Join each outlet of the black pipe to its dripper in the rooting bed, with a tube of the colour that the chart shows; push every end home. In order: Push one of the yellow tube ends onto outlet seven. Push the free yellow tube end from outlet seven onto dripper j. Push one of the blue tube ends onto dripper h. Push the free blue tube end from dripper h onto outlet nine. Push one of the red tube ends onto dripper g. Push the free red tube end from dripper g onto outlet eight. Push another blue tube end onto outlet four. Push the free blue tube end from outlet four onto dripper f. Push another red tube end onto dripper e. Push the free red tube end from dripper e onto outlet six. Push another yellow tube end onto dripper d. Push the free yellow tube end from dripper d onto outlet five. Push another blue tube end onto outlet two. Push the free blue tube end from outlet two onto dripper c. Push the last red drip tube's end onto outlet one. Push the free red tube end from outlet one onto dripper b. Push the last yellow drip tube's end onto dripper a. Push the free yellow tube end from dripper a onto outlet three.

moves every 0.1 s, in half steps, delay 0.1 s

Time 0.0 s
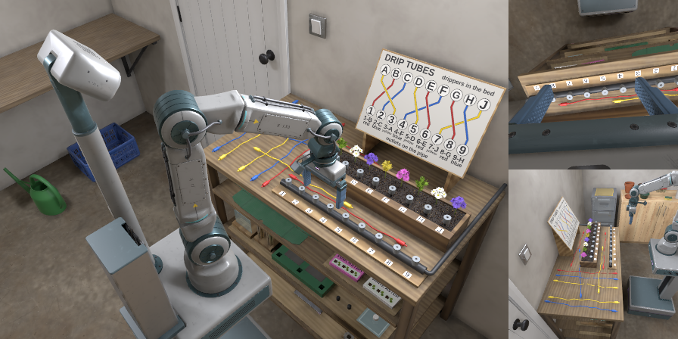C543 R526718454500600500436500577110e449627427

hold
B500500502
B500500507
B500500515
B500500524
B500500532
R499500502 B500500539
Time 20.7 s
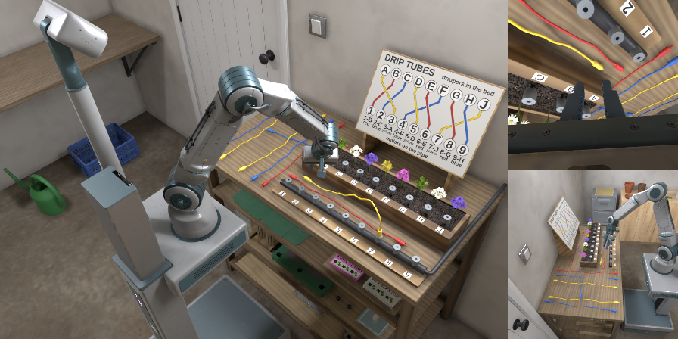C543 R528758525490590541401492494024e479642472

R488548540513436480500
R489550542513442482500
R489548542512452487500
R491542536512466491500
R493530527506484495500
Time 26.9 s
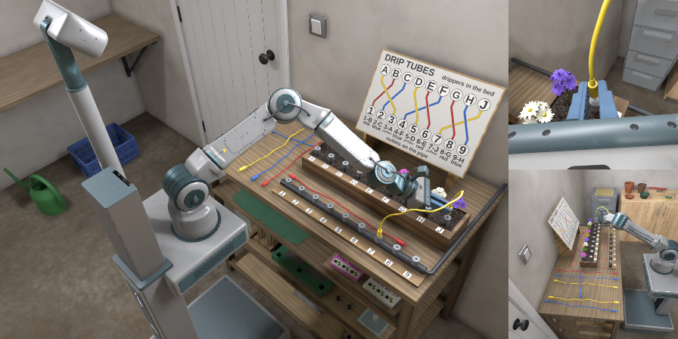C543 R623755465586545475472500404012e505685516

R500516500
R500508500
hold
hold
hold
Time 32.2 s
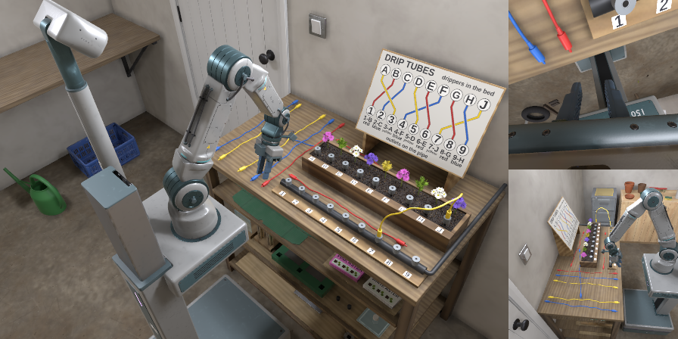C543 R480767531470591471554492417030e472642503

R478534583505482514500
R484522558502490507500
R491514536
R495508516
hold
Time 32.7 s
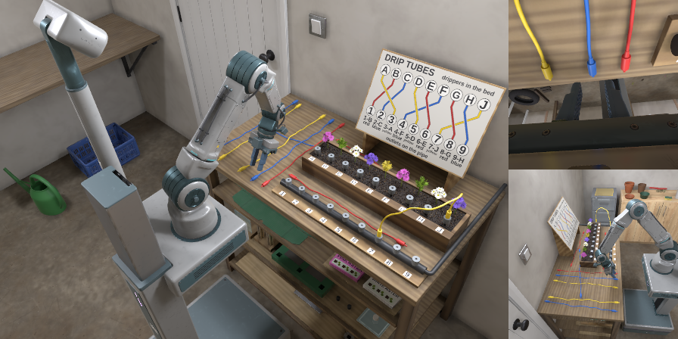C543 R474775549465588468567500426030e480654516

hold
hold
R499512494500498500500
R497528490
R494542488
R496544489
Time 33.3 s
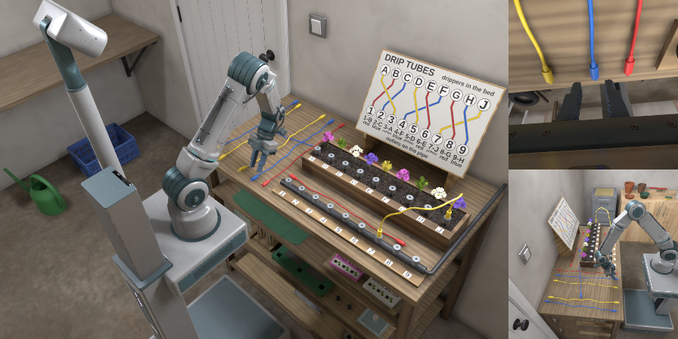C543 R474778549465588468567500426030e481655517

R498538493
R498528496500498500500
R500516497
hold
R500500500
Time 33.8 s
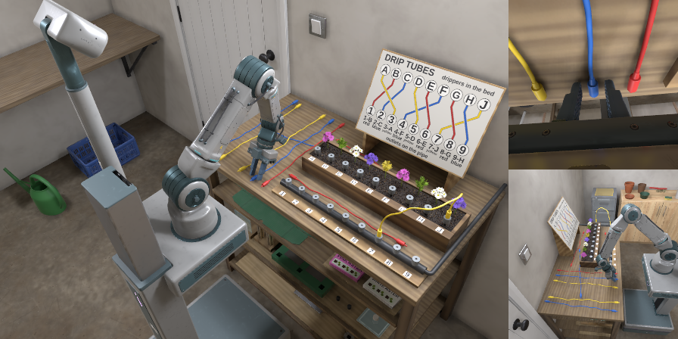C543 R473786548465588468568500427030e484660520

R500498500500500500470
hold
R500500500
hold
hold
hold
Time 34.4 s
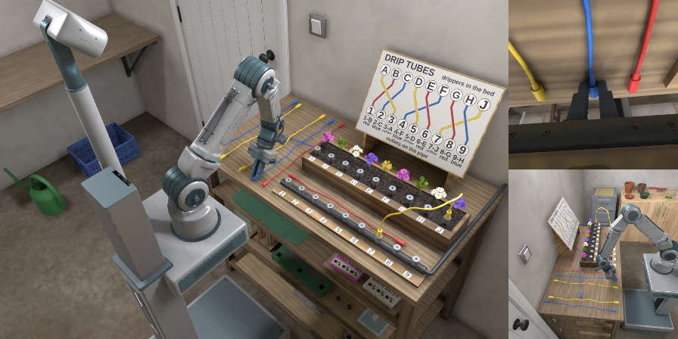C543 R473786548465588468568500427013e484660520

R503484500
R506468495501502498500
R527448477501508488500
R551440458501514478500
R575440439499520467500
R588446428499524462500e441438449
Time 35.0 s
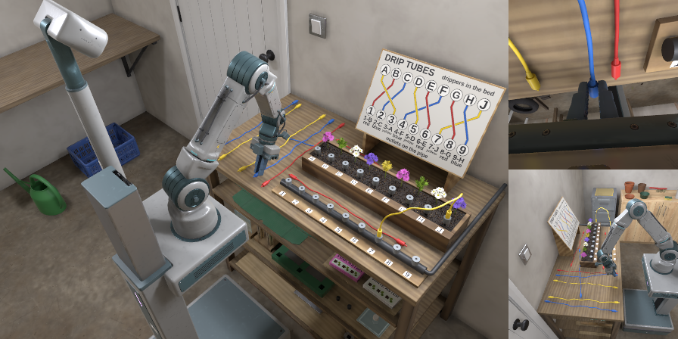C543 R480776542472592471563494422013e477649510

R596450424498524459500
R597452422496520458500
R598452421496516458500
R598452421498514459500
R597452420499510462500
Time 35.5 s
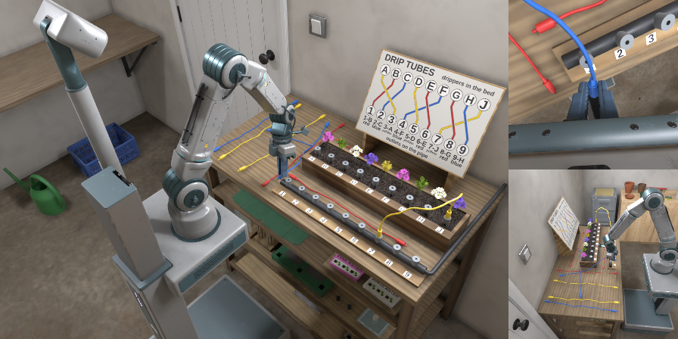C543 R502765525498596472543476413013e466639501

R598452421499506462500
R600452425500502463500
R603454427505500464500
R608458431506496465500
R615464438509492464500
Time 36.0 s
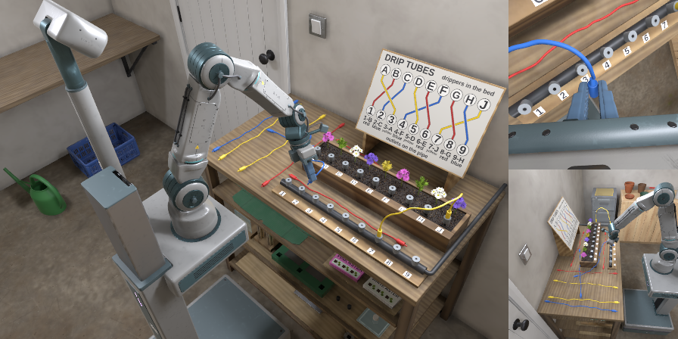C543 R527752505527592473529465411013e459634492

R621470450513488465500
R624476460518486466500
R630484472521484468500
R633492484524480468500
R636498488527478467500
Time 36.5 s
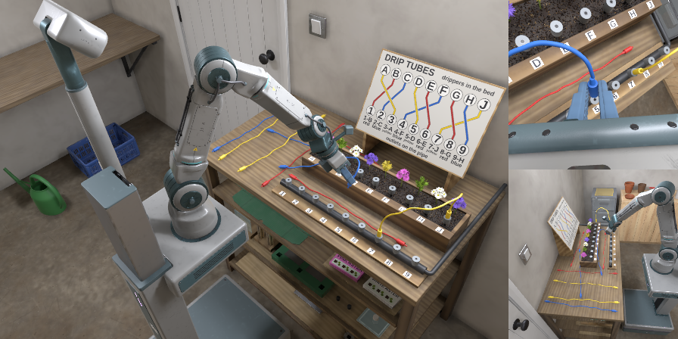C543 R557745493554583488527469409013e464635488

R633500484531478468500
R632498473534476471500e591556498
R629500461536476472500e602564463
R621504450537478473500e603572442
R611508450536480475500
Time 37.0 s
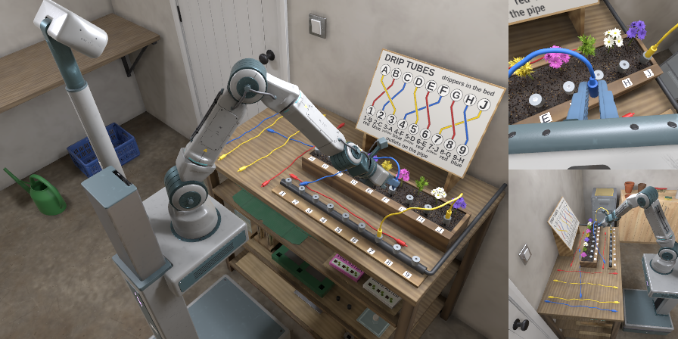C543 R590745487573565520538486409013e484647489

R591516458530484480500
R568526468522488487500
R539530484513494492500
R516526495
R504514501
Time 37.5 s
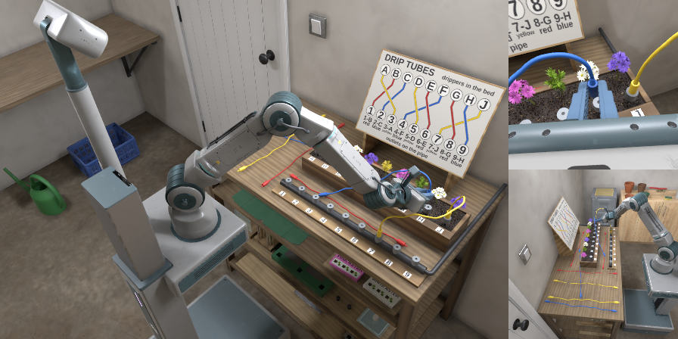C543 R611750477577547542548500412013e504665476

R500506500
hold
hold
R503510500501500498500
R505522496502500497500
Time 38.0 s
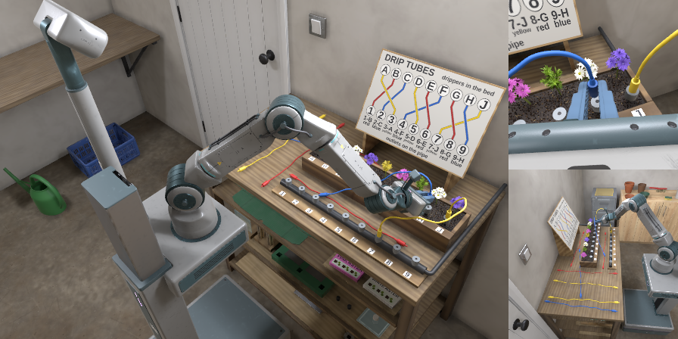C543 R611751477578547542548500412013e504666476

R505530496
R504528498
R502524501
R500524500499500502500
R502530501
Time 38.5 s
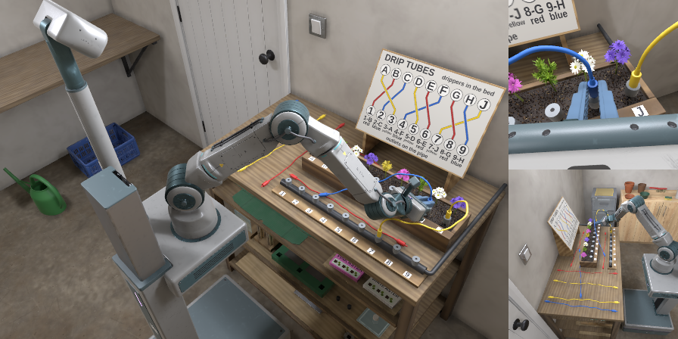C543 R612757477578545543548500412013e507670475

R502530501
R502530501498500506500
hold
hold
hold
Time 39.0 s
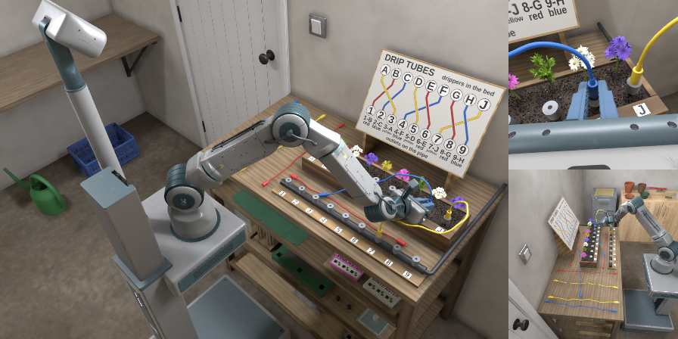C543 R612759477578544543548500412013e508672475

R500508500
R500498500
R500496500
hold
hold
R500496500500500500517
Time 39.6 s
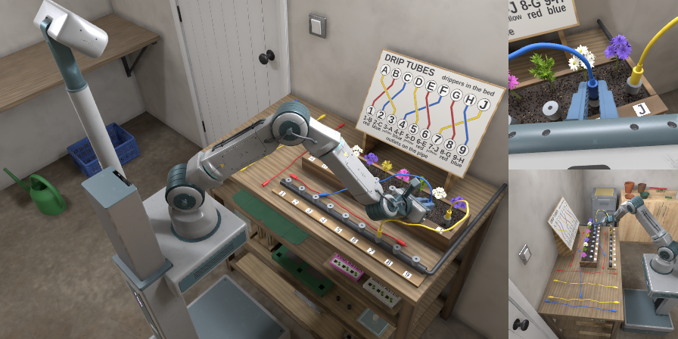C543 R612759477577547543548500412013e508671476

hold
hold
hold
R492498497
R480488490
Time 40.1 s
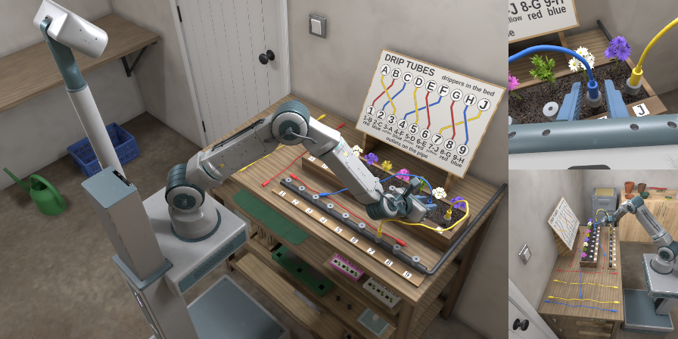C543 R612758477577547543548500412030e507671476

R453484486498504503500
R420490488493512512500
R392502498488520523500
R376516510486528532500
R368530514486534539500
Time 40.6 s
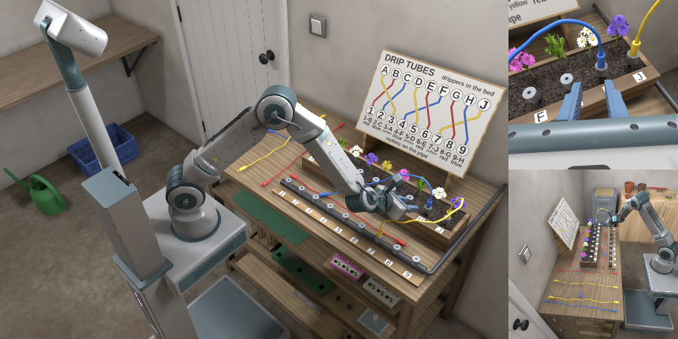C543 R594757474576557532539500408030e499660479

R365536517488536543500
R365534517490536544500
R365532522492536544500
R378526527495532541500
R405516532497528535500
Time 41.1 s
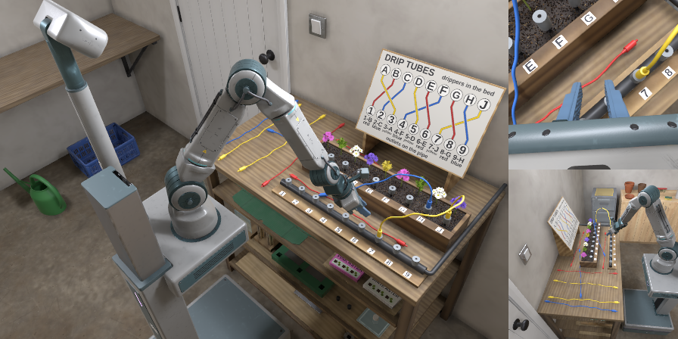C543 R561765479556583506509501400030e481645488

R429506532499524529500e475478422
R439502539501522526500e484486434
R448496571502524531500e498498459
R461488600504530538500
R462504619508532540500
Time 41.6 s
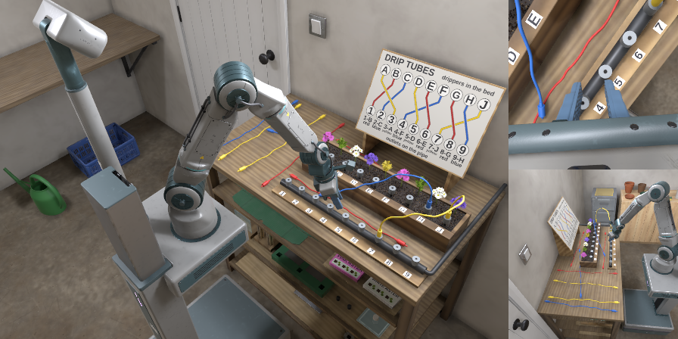C543 R543765494529596495484500401030e476640474

R459528616510532540500
R458544601511526533500
R466544579509520524500
R475534554505512514500
R484522535
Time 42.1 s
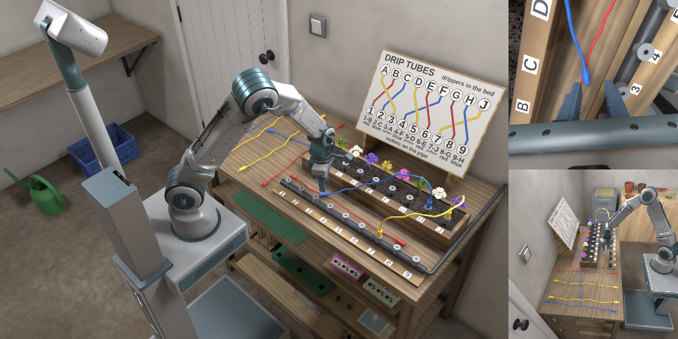C543 R534772516504600499465500406030e486647479

R491510516
R496504505
hold
hold
R504514498502498507500
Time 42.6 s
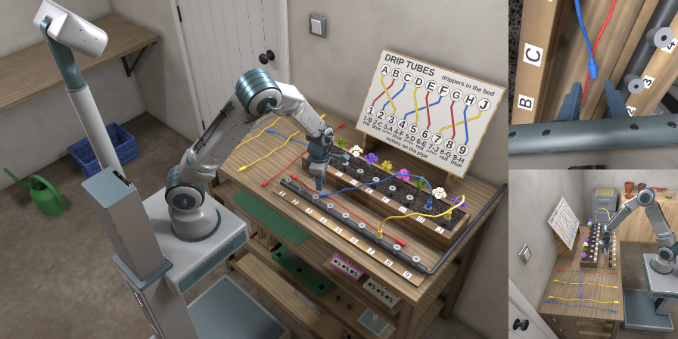C543 R533774519503600499464500407030e488649481

R506528495505498514500
R513540492507498515500
R515542493506498512500
R511536496502498507500
R508526496
